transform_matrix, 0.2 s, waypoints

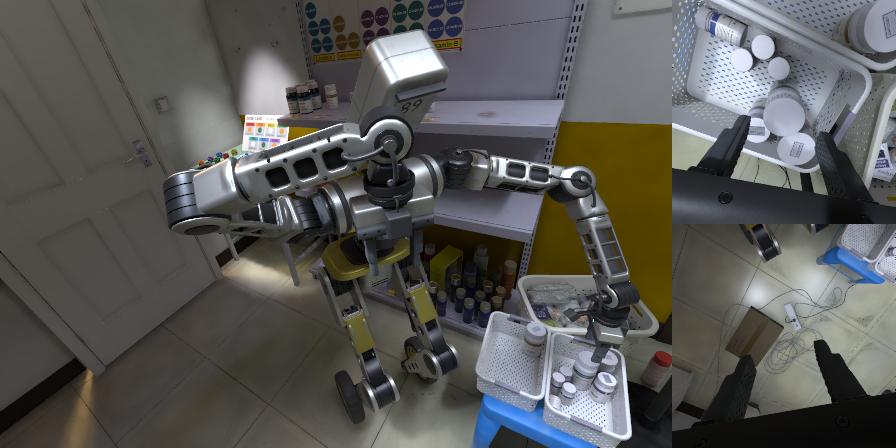R 341 -135 1112, 0 0 -100, 24 97 0, 57. L 401 435 581, -1 0 -100, -71 70 0, 64. Base. Camera 688 -326 1448, -81 25 -53, 38 91 -15
right matrix: -0.970 0.245 -0.003 0.341 0.245 0.970 0.001 -0.135 0.003 0.000 -1.000 1.112; gripper: 0.057
left matrix: -0.702 -0.712 -0.005 0.401 -0.712 0.702 0.000 0.435 0.004 0.004 -1.000 0.581; gripper: 0.064
base: 0.000 0.000 0.000

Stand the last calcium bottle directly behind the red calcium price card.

right matrix: -0.969 0.247 0.004 0.341 0.247 0.969 0.003 -0.136 -0.003 0.004 -1.000 1.112
left matrix: -0.697 -0.717 0.001 0.403 -0.717 0.697 0.002 0.440 -0.002 0.000 -1.000 0.573
